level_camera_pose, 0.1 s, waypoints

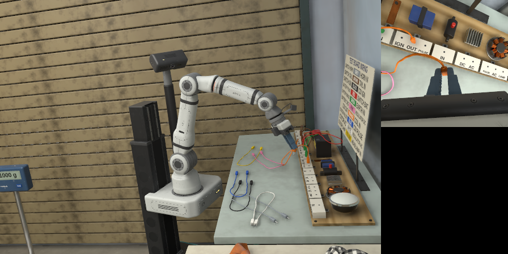R 381 561 1646, 41 90 -16, 17 -25 -95, 11. Base. Camera 1534, -3 25 97, 99 12 0
R595640662541590484517475405011 B500500500

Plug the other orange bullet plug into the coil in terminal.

R601641660551585486504482402000 B501500500
